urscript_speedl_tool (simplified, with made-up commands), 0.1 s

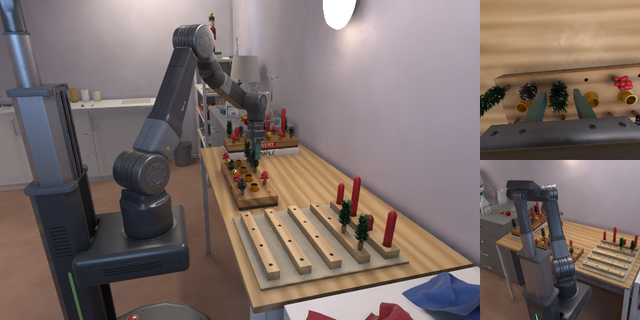R 63 421 1209, 0 100 0, 23 0 -97, 46. Base. Camera 550, 0 35 94, 100 1 0

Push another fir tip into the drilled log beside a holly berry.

speedl(in_tool([0.004, 0.022, -0.179, 0.00, 0.00, 0.00]), a=5)
rq_move(148)
set_base([0.000, 0.000, 0.00])
